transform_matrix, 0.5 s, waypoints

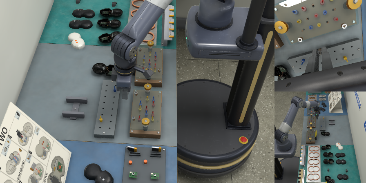R 410 447 897, 1 0 -100, 2 100 0, 10. Base. Camera 318 1344 1902, 4 -67 -74, -100 -6 0
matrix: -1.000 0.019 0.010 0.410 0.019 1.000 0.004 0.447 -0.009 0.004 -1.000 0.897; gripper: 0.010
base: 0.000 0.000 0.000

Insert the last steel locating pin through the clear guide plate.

matrix: -1.000 0.019 0.008 0.321 0.019 1.000 0.008 0.502 -0.008 0.008 -1.000 0.897; gripper: 0.000
